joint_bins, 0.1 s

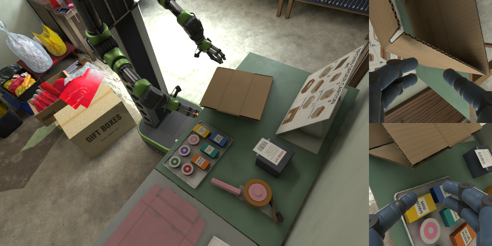R joints 17 -16 99 33 -90 -16, 438 -185 144, 68 38 -62, 73 -40 56, 32, tips 0 -25 145, 12 24 147, -12 24 147. L joints -21 -31 106 -17 -64 14, 380 177 127, 83 -3 -56, -53 31 -79, 32, tips 0 25 145, 12 -24 146, -12 -24 147. Torso joints 790. Base. Camera 860 -634 1007, -41 37 -84, 82 55 -16

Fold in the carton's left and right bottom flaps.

131 127 116 148 132 129 65 128 128 128 128 128 128 128 128 128 113 127 121 115 143 172 65 128 128 128 128 128 128 128 128 128 128 128 128 128
